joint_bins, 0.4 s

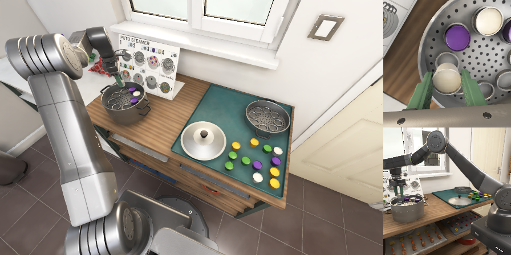R joints 49 59 39 0 82 92, 465 -570 936, 0 0 -100, -63 78 0, 38. Torso joints 414. Base. Camera -142 -72 1446, 21 -55 -81, -93 -36 0

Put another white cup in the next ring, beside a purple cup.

128 132 135 128 118 126 76 128 128 128 128
